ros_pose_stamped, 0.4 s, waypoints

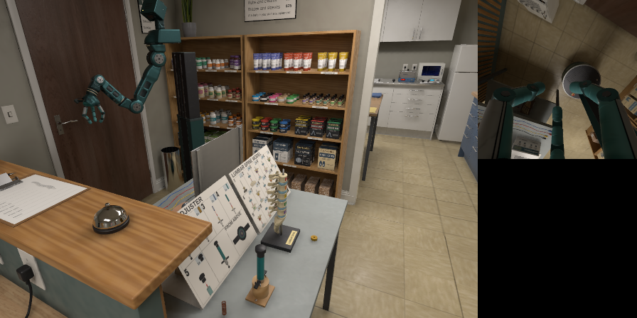R 522 19 369, 0 0 -100, -92 -38 0, 48, tips 0 -32 152, 28 16 152, -28 16 152. Base. Camera 773 1939 780, -52 -76 -37, -82 57 -3
pose: {position: {x: 0.5216, y: 0.0186, z: 0.3686}, orientation: {x: -0.831, y: 0.556, z: -0.002, w: 0.000}}
gripper: {position: 0.0476}
thumb: {thumb_x: 0.0000, thumb_y: -0.0320, thumb_z: 0.1522}
index: {index_x: 0.0278, index_y: 0.0161, index_z: 0.1525}
middle: {middle_x: -0.0278, middle_y: 0.0161, middle_z: 0.1522}
base: {forward: 0.0000, left: 0.0000, turn_left: 0.000}

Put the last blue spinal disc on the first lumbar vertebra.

pose: {position: {x: 0.5226, y: 0.0205, z: 0.3685}, orientation: {x: -0.831, y: 0.556, z: -0.002, w: 0.000}}
gripper: {position: 0.0480}
thumb: {thumb_x: 0.0000, thumb_y: -0.0321, thumb_z: 0.1522}
index: {index_x: 0.0280, index_y: 0.0160, index_z: 0.1524}
middle: {middle_x: -0.0283, middle_y: 0.0166, middle_z: 0.1522}
base: {forward: 0.1199, left: 0.0133, turn_left: 0.229}
